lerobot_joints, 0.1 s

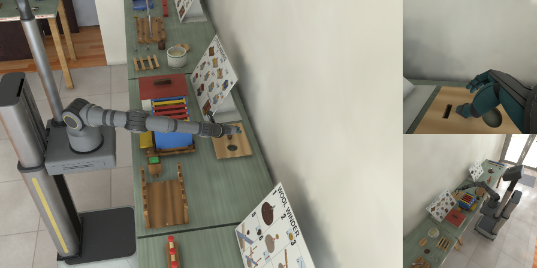R joints 32 78 48 63 1 10 -5, 708 49 76, 18 68 -71, 97 -26 0, 41, tips 13 13 105, 18 66 106, 4 66 105. Torso joints 584. Base. Camera 351 -1287 1350, 12 72 -69, 99 -16 0
{"j1.pos": 32.4, "j2.pos": 78.5, "j3.pos": 48.4, "j4.pos": 63.3, "j5.pos": 1.1, "j6.pos": 10.2, "j7.pos": -5.0, "grip.pos": 50, "thumb_x.pos": 12.6, "thumb_y.pos": 12.7, "thumb_z.pos": 104.6, "index_x.pos": 17.6, "index_y.pos": 65.8, "index_z.pos": 105.5, "middle_x.pos": 3.5, "middle_y.pos": 65.8, "middle_z.pos": 105.4, "t1.pos": 584.3, "forward.pos": 0.0, "left.pos": 0.0, "turn_left.pos": 0.0}

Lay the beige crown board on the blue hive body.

{"j1.pos": 32.5, "j2.pos": 80.7, "j3.pos": 49.1, "j4.pos": 62.3, "j5.pos": 0.6, "j6.pos": 9.7, "j7.pos": -6.3, "grip.pos": 50, "thumb_x.pos": 12.7, "thumb_y.pos": 12.3, "thumb_z.pos": 103.9, "index_x.pos": 17.5, "index_y.pos": 65.9, "index_z.pos": 105.5, "middle_x.pos": 3.5, "middle_y.pos": 65.8, "middle_z.pos": 105.4, "t1.pos": 584.2, "forward.pos": 0.1, "left.pos": 0.0, "turn_left.pos": 0.0}
